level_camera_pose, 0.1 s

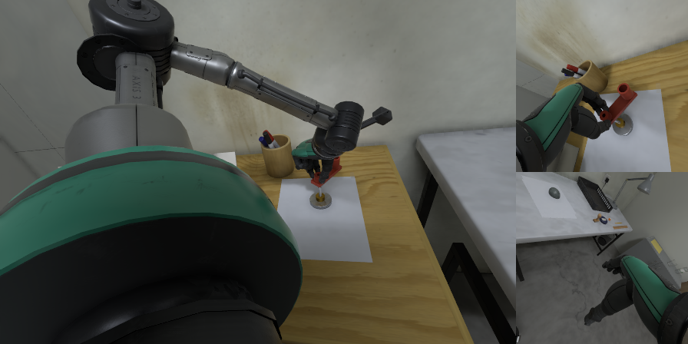R 420 196 -270, 0 100 0, 92 0 39, 96, tips 15 -12 123, 21 106 124, 4 106 125, -13 107 122, -28 104 102. L 74 386 472, -2 100 7, 38 8 -92, 13, tips 15 -30 124, 23 -58 125, 6 -57 125, -10 -43 56, -22 -42 51. Base. Head 67 32. Camera 461, -12 59 80, 98 20 0
R605549183500600500592500539096t500500500i500500500m500500500r500500500l500500500 L519596368498600507538508408013t500500500i500500500m500500500r500500500l500500500 B500500500 E500500

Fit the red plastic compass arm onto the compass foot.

R605549182 L519597368498600509538509408000t503477492i498514494m499511495l501500500
